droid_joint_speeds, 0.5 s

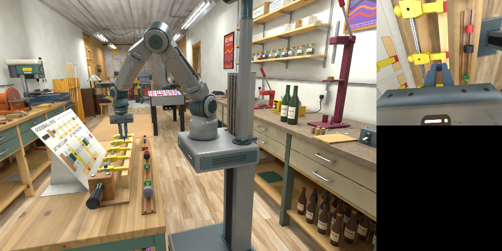R joints -31 35 -58 123 42 46 41, 455 -112 140, -1 -1 -100, -100 8 1, 12. Torso joints 590. Base. Camera 408 988 457, -25 -93 -25, -96 27 -3

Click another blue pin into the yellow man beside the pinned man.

[-0.32, 0.15, 0.05, -0.27, 0.05, 0.15, 0.47, 1.00, 0.001, 0.000, 0.000, 0.000]
